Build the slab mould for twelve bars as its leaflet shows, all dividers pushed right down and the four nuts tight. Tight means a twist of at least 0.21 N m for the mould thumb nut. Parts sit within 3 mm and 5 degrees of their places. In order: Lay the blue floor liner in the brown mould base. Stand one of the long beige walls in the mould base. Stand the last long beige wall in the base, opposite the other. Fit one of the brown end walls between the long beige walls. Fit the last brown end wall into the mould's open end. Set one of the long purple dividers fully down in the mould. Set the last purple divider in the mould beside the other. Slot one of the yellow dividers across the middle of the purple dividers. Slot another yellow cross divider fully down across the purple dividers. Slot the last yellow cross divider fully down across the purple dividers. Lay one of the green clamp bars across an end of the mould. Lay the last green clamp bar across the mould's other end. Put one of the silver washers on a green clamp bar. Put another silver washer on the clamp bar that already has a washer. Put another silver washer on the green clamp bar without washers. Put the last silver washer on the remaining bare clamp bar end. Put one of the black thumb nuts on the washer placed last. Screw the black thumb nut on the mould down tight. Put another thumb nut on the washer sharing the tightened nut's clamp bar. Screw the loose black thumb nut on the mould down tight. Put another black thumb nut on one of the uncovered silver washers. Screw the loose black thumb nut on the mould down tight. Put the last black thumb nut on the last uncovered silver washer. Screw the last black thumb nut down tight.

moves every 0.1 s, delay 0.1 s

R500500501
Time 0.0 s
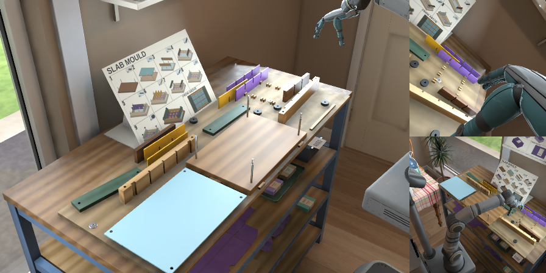C534 R605645606500600500431500572081t513490603i518589604m503590605e667619526

R500497501
R500490501e500491500
R500481501e500482500
R500473501e500474500
R500469501e499472500
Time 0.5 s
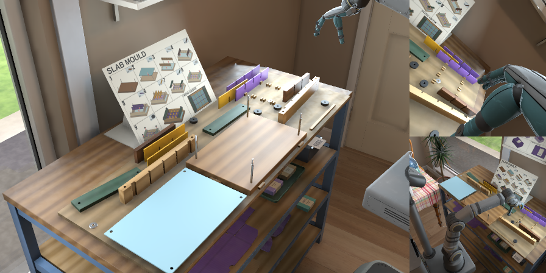C534 R605641606500600500431500572081t513490603i518589604m503590605e667615526

R500470500e500472500
R500475500e501472499
R500484501e502479499
R500492501
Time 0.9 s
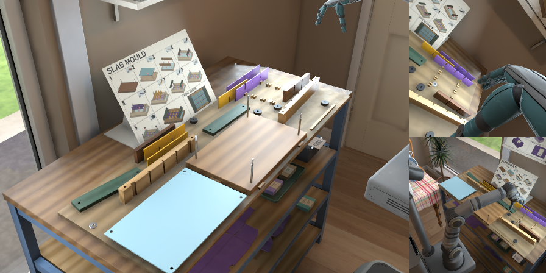C534 R605632606500600500431500572081t513490603i518589604m503590605e667606526

hold
hold
hold
B499501500
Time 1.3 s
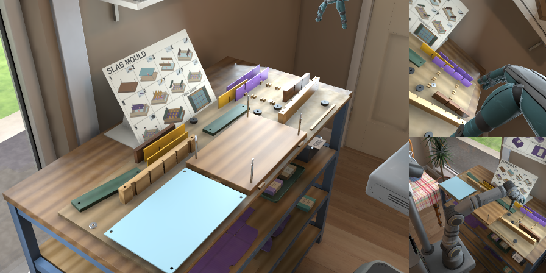C534 R605631606500600500431500573081t513490603i518589604m503590605e667605526

B497506502
B492514504
B487523507
B481532509
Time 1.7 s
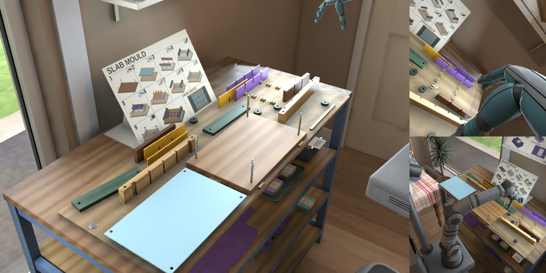C534 R603631600500600500430500572081t513490603i518589604m503590605e665605521

B477540511
B473547513
B469552515
B466557517
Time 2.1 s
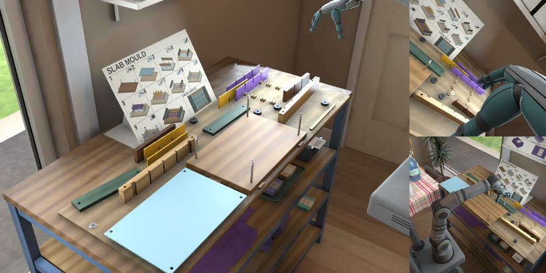C534 R593631576500600500428500569081t513490603i518589604m503590605e659605500

B464560518
B463562518
B463562518
B464562518
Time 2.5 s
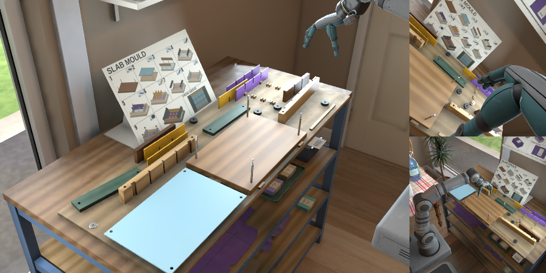C534 R584631547500600500425500566081t513490603i518589604m503590605e654605478

B465559517
B467556516
B470551515
R501500502 B474545513
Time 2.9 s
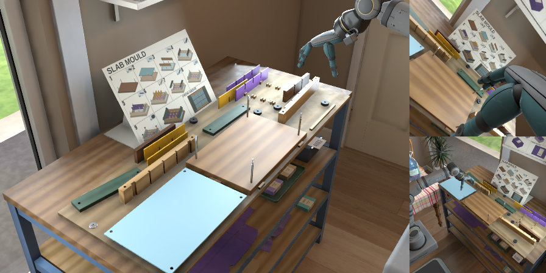C534 R574630512500600500421500562081t513490603i518589604m503590605e647605443

B478537511
B483529509
B488520506
B494511503
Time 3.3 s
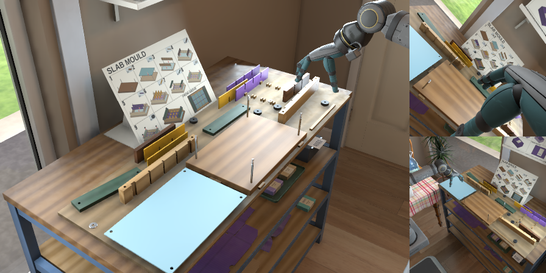C534 R570630495500600500420500560081t513490603i518589604m503590605e644605428

hold
hold
hold
hold
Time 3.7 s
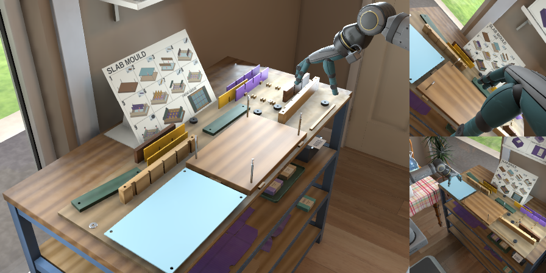C534 R569631495500600500420500560081t513490603i518589604m503590605e644605427

R496502497501499502500t500502501i500498501m500497500
R491505494503498505500t500508501i500492501m500492500
R481510486507497510500t500511501i500489501m500488500
R472514478510495515500t500512500i500488500m500488500
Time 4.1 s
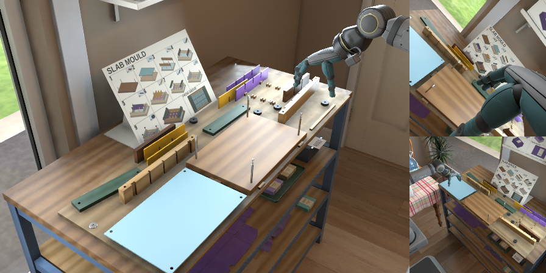C534 R567632493495600503419494558073t513496605i518581606m503583605e646604425

R462518470513494519500t500512500i500489500m500488500
R456522465515492523500t500512500i500489500m500488500
R453524463515492525500t500506500i500496500m500497500
R452526462515491527500t501518498i500489499m500494499
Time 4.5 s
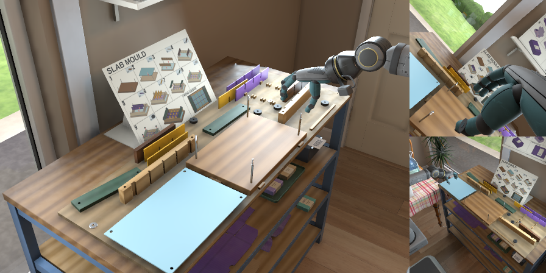C534 R552639483471594518419466548047t513510605i518569606m503569605e653604420

R452526463514491527500t500503500i500497500m500497500
R452527463514492527500t500511499i500492499m500494499
R454529462513494526500t499495500i500502500m500499500
R456531459513497525500t500496500
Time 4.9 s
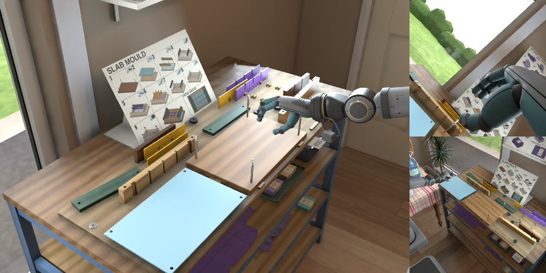C534 R535647471442577528431436533033t513518604i518563605m503565605e649604421

R460535456512501524500
R465539457511505522500
R471544461509508519500
R476550466508510516500
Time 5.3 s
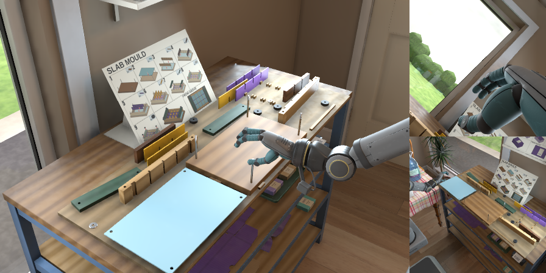C534 R522659456427556539450417525040t513513604i518566605m503566605e632607422

R482556473507509513500
R487561480506508510500
R492564487505506508500
R494566492504506507500
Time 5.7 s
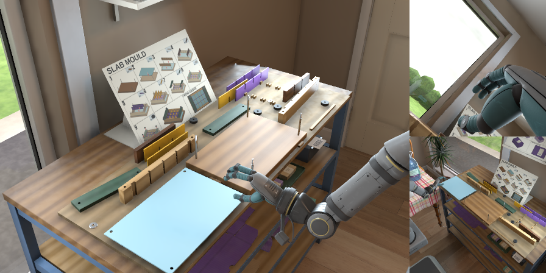C534 R517675449424544549463410524041t513513604i518566605m503566605e615616420

R496562493504505506500
R496555495504504505500
R498542496503503504500
R499529498
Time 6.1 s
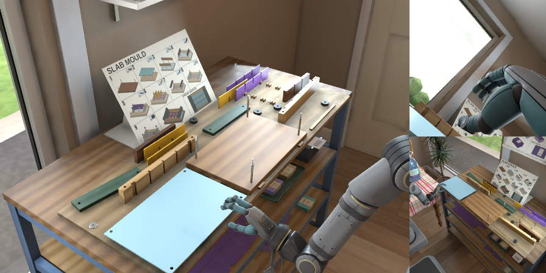C534 R515695447425536555470407521041t513513604i518566605m503566605e598632418

R500515499
R500506501500500501500
hold
hold
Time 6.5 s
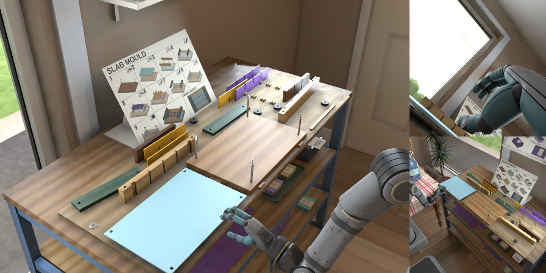C534 R515701446424534556472406520041t513513604i518566605m503566605e594639418

hold
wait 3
R500498501
hold
hold
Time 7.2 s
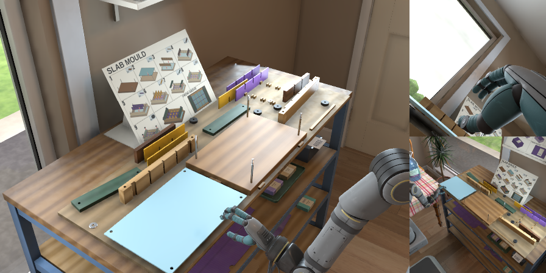C534 R514700446424534556473406520041t513513604i518566605m503566605e594639418

hold
R501500501i500494500m500494500
Ri501491501m499491502
Ri501482496m500483494
Ri500482495m500483493
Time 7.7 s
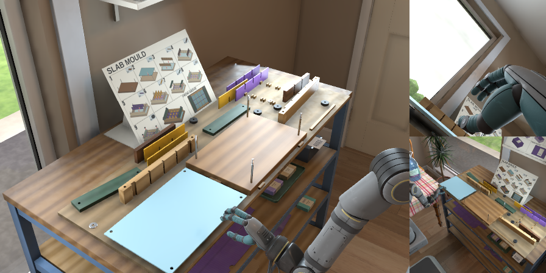C534 R515700446424534556473406520032t513513604i519557605m503557605e594639418

Ri499483494m501483492
Ri498484491m501485490
Ri498486491m501486490
Ri499490492
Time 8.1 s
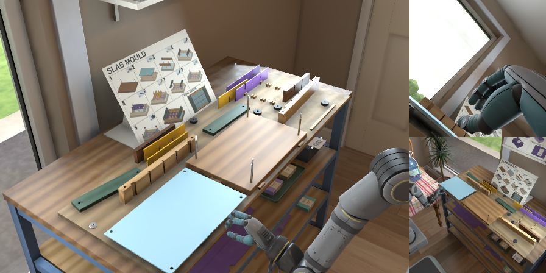C534 R515701446424534556473406520011t513513604i517535595m504537593e594639418

Ri500494495m500495496
hold
hold
hold
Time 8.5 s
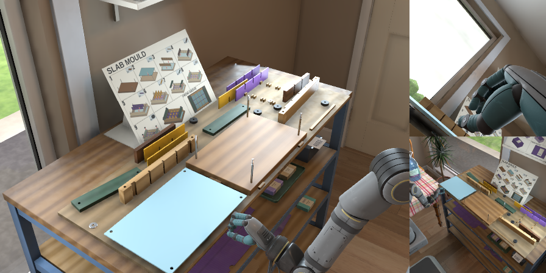C534 R515701446424534556473406520005t513513604i517529590m504532589e594639418

hold
R497503503
R494508505501500501500
R489515508
R486520510501500502500
R484519511501500502500
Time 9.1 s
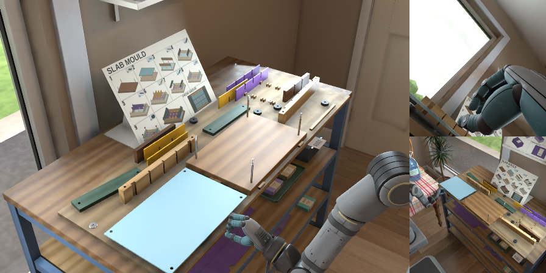C534 R512704448424533556473406519005t513513604i517529590m504532589e592645418

R484516512
R484509512
R485504513
R485501513
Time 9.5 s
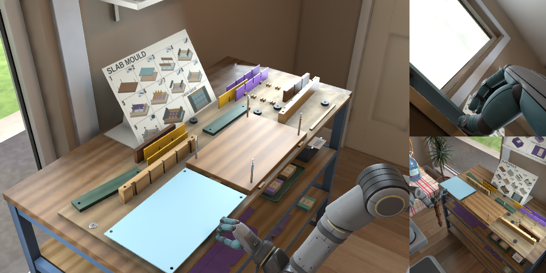C534 R507708451424531557475405519005t513513604i517529590m504532589e590651420

R486500512
R488500510t499499501
R490499508t499501501
Rt499503501
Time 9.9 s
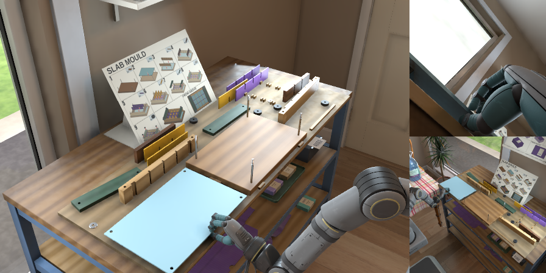C534 R502709455424531557475405519004t513514604i517529590m504532589e589654421

Rt500502501
Rt500497501
Rt500493501
Rt500489500
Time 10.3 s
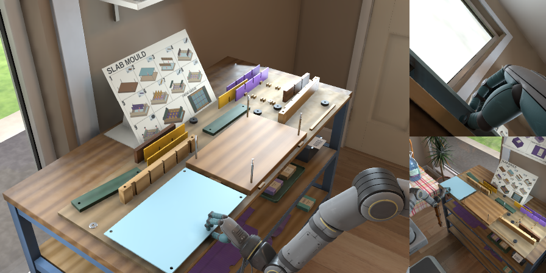C534 R501709456424531557475405519004t512514606i517529590m504532589e589654422

Rt500486499
Rt500483498
Rt500485498
Rt498514500
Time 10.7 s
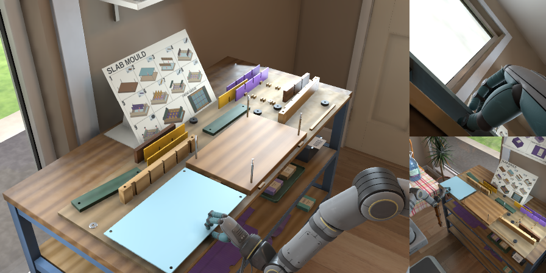C534 R500708456424531557475405518007t512511606i517529590m504532589e589654422

R501503500t497517500
Rt498516500
Rt501511499
Rt503509499i499497498
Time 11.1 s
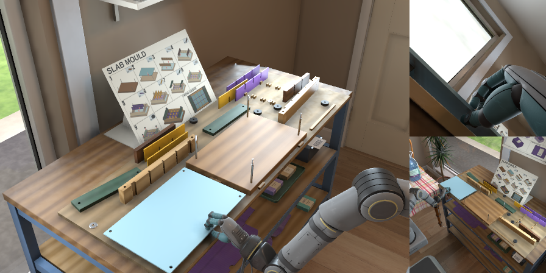C534 R501709456424531557475405519000t511519606i517532592m504532589e589655422

Ri499495496
Ri498494495m501499499
Rt501509499i498492493
Ri498490491
hold
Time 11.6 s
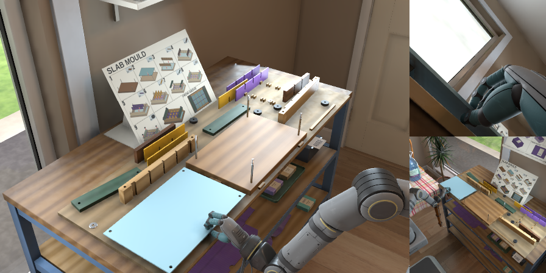C534 R500709456424531557475405519001t511518606i516531591m505531588e589655422

hold
Rt501510499i500497498m499500500
Rt500510499i501497497
Ri501495496
Rt499510498i501494494
Ri501492493
